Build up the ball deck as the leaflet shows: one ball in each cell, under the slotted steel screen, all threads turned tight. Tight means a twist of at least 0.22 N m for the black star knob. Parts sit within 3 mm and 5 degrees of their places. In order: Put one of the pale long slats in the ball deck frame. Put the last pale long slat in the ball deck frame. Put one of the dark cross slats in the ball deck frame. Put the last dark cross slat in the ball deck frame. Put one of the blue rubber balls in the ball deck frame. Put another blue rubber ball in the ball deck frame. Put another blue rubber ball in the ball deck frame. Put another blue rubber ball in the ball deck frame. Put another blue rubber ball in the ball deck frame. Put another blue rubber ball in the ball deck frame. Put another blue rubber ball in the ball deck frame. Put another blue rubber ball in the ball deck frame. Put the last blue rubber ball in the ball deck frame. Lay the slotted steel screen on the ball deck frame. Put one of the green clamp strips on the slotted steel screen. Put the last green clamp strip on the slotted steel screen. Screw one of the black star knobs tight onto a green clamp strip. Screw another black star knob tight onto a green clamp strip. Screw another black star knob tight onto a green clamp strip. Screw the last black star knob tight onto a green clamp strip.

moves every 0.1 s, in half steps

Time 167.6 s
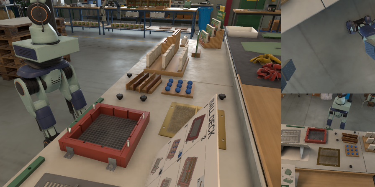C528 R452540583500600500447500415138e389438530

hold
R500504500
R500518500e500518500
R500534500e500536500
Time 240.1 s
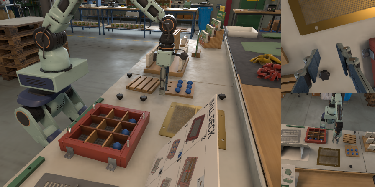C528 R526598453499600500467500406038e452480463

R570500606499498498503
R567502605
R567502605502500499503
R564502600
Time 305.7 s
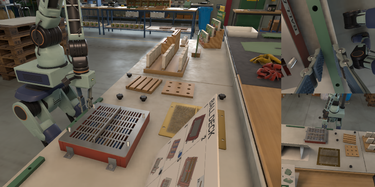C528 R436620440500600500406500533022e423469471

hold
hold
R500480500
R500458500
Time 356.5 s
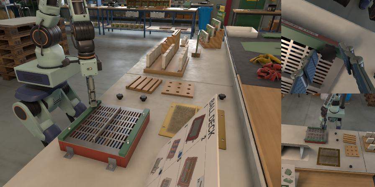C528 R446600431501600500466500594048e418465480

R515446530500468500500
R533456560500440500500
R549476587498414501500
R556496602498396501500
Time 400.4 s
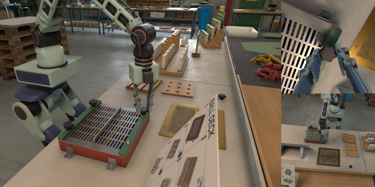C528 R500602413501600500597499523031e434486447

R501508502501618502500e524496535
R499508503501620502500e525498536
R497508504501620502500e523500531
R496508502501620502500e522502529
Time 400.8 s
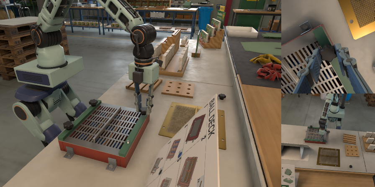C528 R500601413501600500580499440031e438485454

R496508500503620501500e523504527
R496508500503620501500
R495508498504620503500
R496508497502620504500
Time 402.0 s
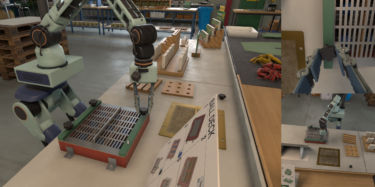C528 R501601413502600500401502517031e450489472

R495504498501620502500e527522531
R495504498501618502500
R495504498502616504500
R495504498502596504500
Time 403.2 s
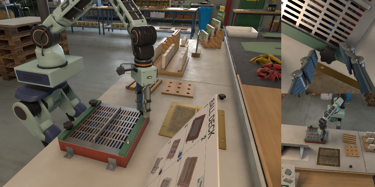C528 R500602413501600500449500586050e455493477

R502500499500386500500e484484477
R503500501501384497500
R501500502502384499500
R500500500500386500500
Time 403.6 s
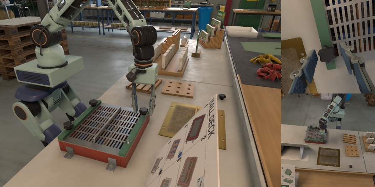C528 R500602413501600501401501516050e451490472

R501500502500384500500
R500500500499384498500
R500498500501386497500
R500500500502386499500e483494475
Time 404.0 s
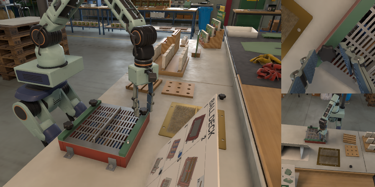C528 R500602413501600500425501434050e446487465

R502500499500384500500
R501500502500384500500
R500498500499384498500
R500500500499384498500
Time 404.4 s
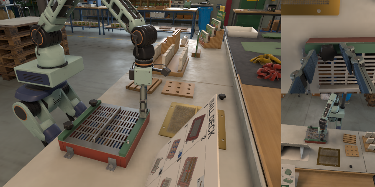C528 R500602413501600500503500400050e442486460

R501500502500384500500
R500500500500384500500
R500500500499384498500
R500500500501384497500
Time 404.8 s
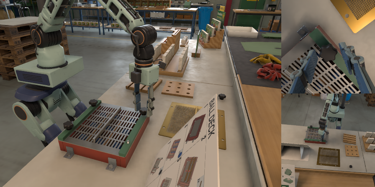C528 R500602413501600500579500439050e438485453

R500498500500386500500
R500500500500386500500
R501500502499384498500e484504477
R500500500499382498500
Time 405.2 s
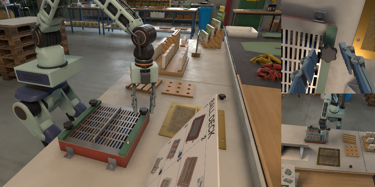C528 R500602413501600500598499522050e434486447

R501500502499392498500
R500500500500434500500
R500500500500476500500
hold
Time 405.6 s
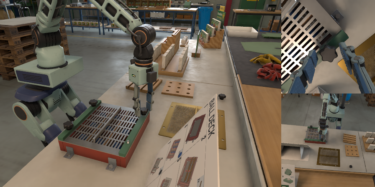C528 R500602413501600500574500568050e432487444

hold
R500500500502500499460
R500500500502500499460
R500500500500500500460
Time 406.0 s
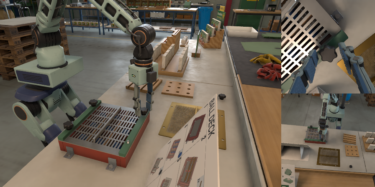C528 R500602413501600501574499568043e431487443

R500500500500500500460
R500500500500500500468
hold
R500500500500510500500
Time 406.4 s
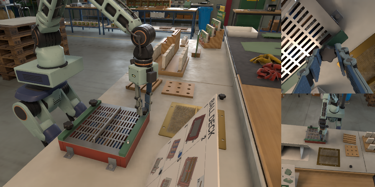C528 R500602413501600501574499568031e431487443

R500502500500550500500
R500502500501594502500
R500502500501612502500
R500502500501616502500
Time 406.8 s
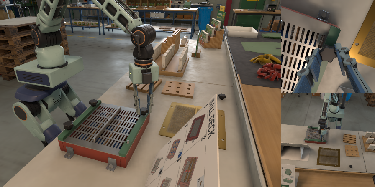C528 R500602413501600501599498516031e434486447

R498502501502620504500
R497502499502618504500
R497502499502618504500
R497502499502618504500
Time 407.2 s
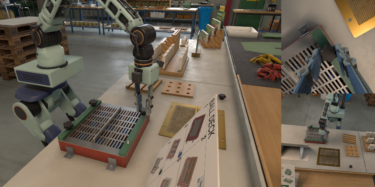C528 R501602413502600500574499432031e438485454

R497502499502616504500e525504532
R496502500502616504500
R496504500502620504500
R496504500504618503500
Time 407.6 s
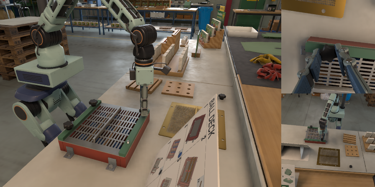C528 R501602413501600500494500400031e443486461

R496504500503618501500
R496504500503618501500
R496504500503620501500
R496504500503618501500
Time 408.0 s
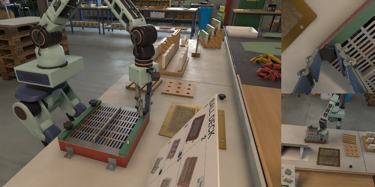C528 R501602413501600500419501442031e447487466

R496504500501618502500
R496504500501618502500
R496504500501620502500e525518532
R496504500501618502500
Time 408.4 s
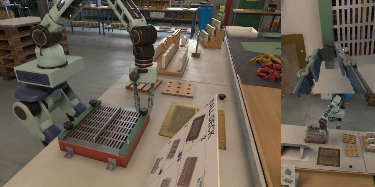C528 R501602413502600500403501526031e451490473

R496504500501620502500
R496504500502614504500
R496504500504596503500
R496504500503572501519
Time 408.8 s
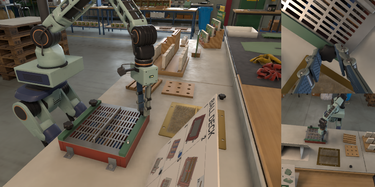C528 R501602413501600500454501589031e456494478

R496504500501540502500
hold
hold
R500500500
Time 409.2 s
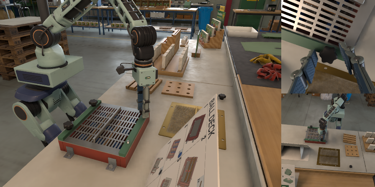C528 R500602413501600500470500595050e457495479

hold
R500500500500492500500
R500500500500452500500
R500500500500408500500
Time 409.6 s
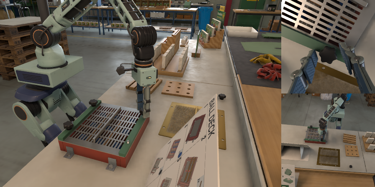C528 R500602413501600500456500590050e456494478

R500500500502388499500e484484477
R502500499502384499500
R500500500500382500500
R500500500499382498500
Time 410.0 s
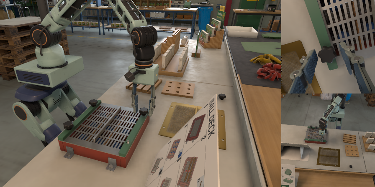C528 R500603413500600501403500525050e452490473

R501498502501384497500
R500500500500384500500
R502500499500386500500
R501500502500384500500
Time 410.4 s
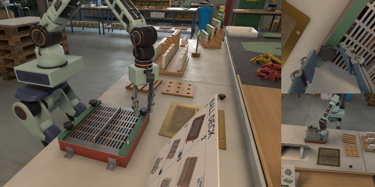C528 R500603413500600500419501442050e447488466

R500498500501382497500
R500498500501384497500e481494476
R500500500500384500500
R501500502500384500500
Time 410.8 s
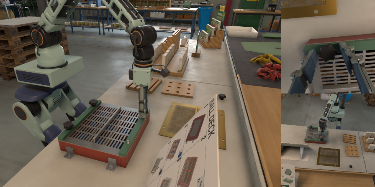C528 R500602413501600501495501400050e443486461

R500500500499386498500
R499500498499384498500
R500500500500384500500
R502500499500384500500
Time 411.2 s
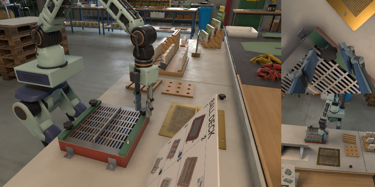C528 R500602413500600500573500431050e439486454

R500500500499382498500
R501500502501386497500
R501498502499386498500
R500500500499382498500
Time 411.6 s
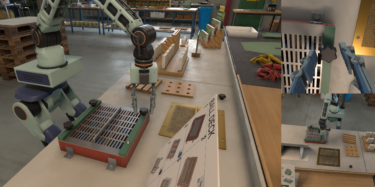C528 R500602413501600500599499513050e434486448

R500500500500384500500
R500500500500394500500e488506477
R500500500499434498500
R500500500499476498500
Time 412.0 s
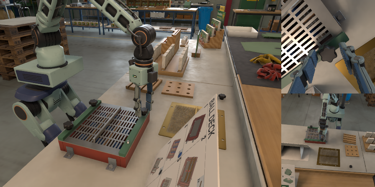C528 R500602413501600500566499575050e431487443

hold
hold
R500500500500502500460
R500500500500502500460
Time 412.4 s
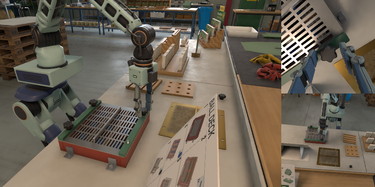C528 R500602413501600500564499576048e431487443

R501500502500500500460
R500500500500500500462
hold
hold
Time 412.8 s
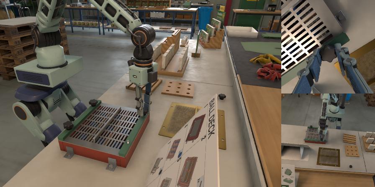C528 R500602413501600500565499576031e431487443

R500500500501508502500
R500500500501550502500
R500500500501594502500
R498500501501614502500
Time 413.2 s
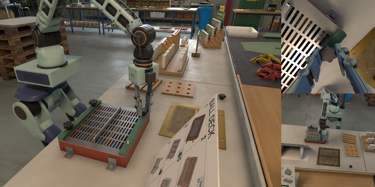C528 R500602413501600500588499548031e433486445

R498502501503618501500
R498502501503618501500
R497502499501618502500
R497502499502618504500
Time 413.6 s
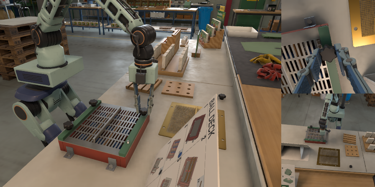C528 R500602413501600500593499462031e437485452

R497502499504618503500
R497502499504618503500
R496502500502620504500
R496502500502620504500
